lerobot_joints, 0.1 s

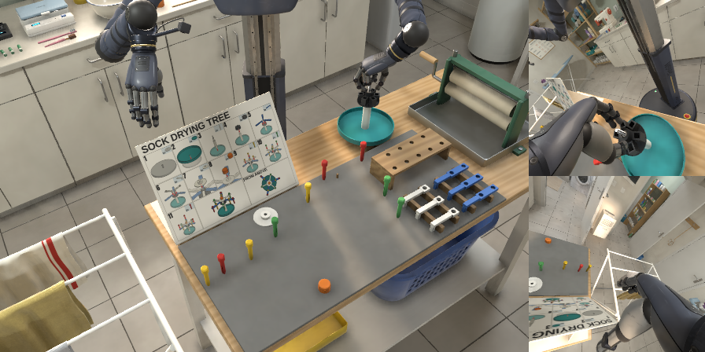R joints 40 38 -24 116 36 -100 35, 546 -240 1236, 0 0 -100, 100 0 0, 96, tips 15 -12 123, 21 106 124, 4 106 125, -13 107 122, -28 104 102. L joints -41 46 28 121 90 -91 -90, 218 349 1048, -2 -2 -100, 10 99 -2, 30, tips 14 -24 124, 23 -69 125, 6 -69 125, -10 -42 58, -22 -41 52. Torso joints 937. Base. Camera 1545 81 1984, -71 -5 -71, -1 100 -5
{"right_j1.pos": 40.0, "right_j2.pos": 37.7, "right_j3.pos": -24.0, "right_j4.pos": 116.2, "right_j5.pos": 35.9, "right_j6.pos": -99.7, "right_j7.pos": 34.5, "right_grip.pos": 100, "right_thumb_x.pos": 15.0, "right_thumb_y.pos": -12.1, "right_thumb_z.pos": 123.1, "right_index_x.pos": 21.1, "right_index_y.pos": 105.7, "right_index_z.pos": 124.2, "right_middle_x.pos": 4.0, "right_middle_y.pos": 106.3, "right_middle_z.pos": 125.3, "right_ring_x.pos": -12.5, "right_ring_y.pos": 106.7, "right_ring_z.pos": 121.6, "right_little_x.pos": -28.2, "right_little_y.pos": 104.4, "right_little_z.pos": 102.2, "left_j1.pos": -40.9, "left_j2.pos": 45.6, "left_j3.pos": 27.8, "left_j4.pos": 121.1, "left_j5.pos": 89.7, "left_j6.pos": -90.7, "left_j7.pos": -90.3, "left_grip.pos": 31, "left_thumb_x.pos": 14.2, "left_thumb_y.pos": -23.8, "left_thumb_z.pos": 124.1, "left_index_x.pos": 23.4, "left_index_y.pos": -68.8, "left_index_z.pos": 125.3, "left_middle_x.pos": 5.9, "left_middle_y.pos": -68.8, "left_middle_z.pos": 124.9, "left_ring_x.pos": -9.7, "left_ring_y.pos": -41.9, "left_ring_z.pos": 57.6, "left_little_x.pos": -21.8, "left_little_y.pos": -41.4, "left_little_z.pos": 52.3, "t1.pos": 936.6, "forward.pos": 0.0, "left.pos": 0.0, "turn_left.pos": 0.0}

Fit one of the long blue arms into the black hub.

{"right_j1.pos": 40.0, "right_j2.pos": 37.7, "right_j3.pos": -24.0, "right_j4.pos": 116.3, "right_j5.pos": 35.9, "right_j6.pos": -99.8, "right_j7.pos": 34.6, "right_grip.pos": 100, "right_thumb_x.pos": 14.9, "right_thumb_y.pos": -12.0, "right_thumb_z.pos": 123.1, "right_index_x.pos": 21.1, "right_index_y.pos": 105.6, "right_index_z.pos": 124.3, "right_middle_x.pos": 3.9, "right_middle_y.pos": 106.3, "right_middle_z.pos": 125.3, "right_ring_x.pos": -12.6, "right_ring_y.pos": 106.7, "right_ring_z.pos": 121.6, "right_little_x.pos": -28.2, "right_little_y.pos": 104.3, "right_little_z.pos": 102.2, "left_j1.pos": -44.0, "left_j2.pos": 44.3, "left_j3.pos": 36.7, "left_j4.pos": 123.5, "left_j5.pos": 93.3, "left_j6.pos": -92.5, "left_j7.pos": -85.3, "left_grip.pos": 34, "left_thumb_x.pos": 14.3, "left_thumb_y.pos": -23.1, "left_thumb_z.pos": 124.1, "left_index_x.pos": 23.3, "left_index_y.pos": -70.8, "left_index_z.pos": 125.2, "left_middle_x.pos": 5.8, "left_middle_y.pos": -70.6, "left_middle_z.pos": 124.8, "left_ring_x.pos": -9.7, "left_ring_y.pos": -41.1, "left_ring_z.pos": 62.9, "left_little_x.pos": -21.3, "left_little_y.pos": -39.9, "left_little_z.pos": 57.2, "t1.pos": 936.6, "forward.pos": 0.1, "left.pos": 0.0, "turn_left.pos": 0.0}
